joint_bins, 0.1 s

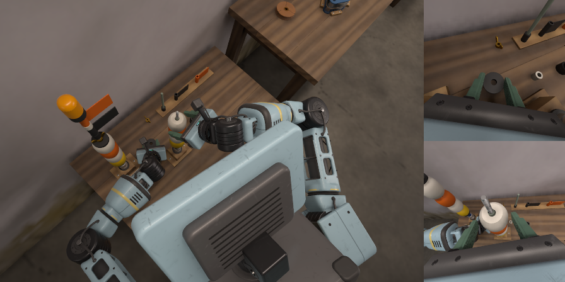R joints 128 28 -70 116 62 -83 -124, 556 -23 965, 62 34 -70, 49 -87 1, 72. L joints 94 27 -83 92 22 -57 -117, 647 68 632, 68 -20 -71, -29 -96 -1, 41. Torso joints 256. Base. Camera 297 114 1698, 22 -26 -94, -47 -87 13

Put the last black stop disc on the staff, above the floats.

127 139 132 139 133 126 128 166 130 133 129 146 129 115 132 85 128 128 128 128
